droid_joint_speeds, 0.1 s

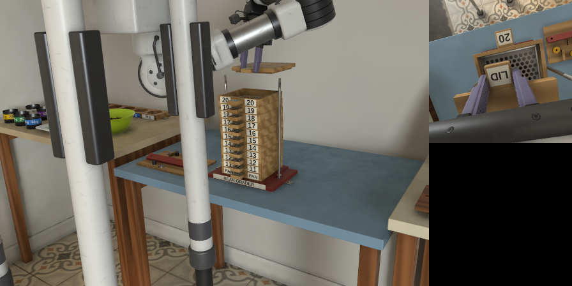R joints 62 110 -78 108 124 -104 57, 630 -27 368, -25 1 -97, 10 99 -1, 35. Torso joints 670. Base. Camera -520 -586 535, 82 49 -30, 51 -86 -4

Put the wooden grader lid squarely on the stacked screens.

[0.18, -0.11, -0.03, 0.64, -0.04, 0.30, 0.32, 1.00, 0.002, 0.000, 0.000, 0.00]
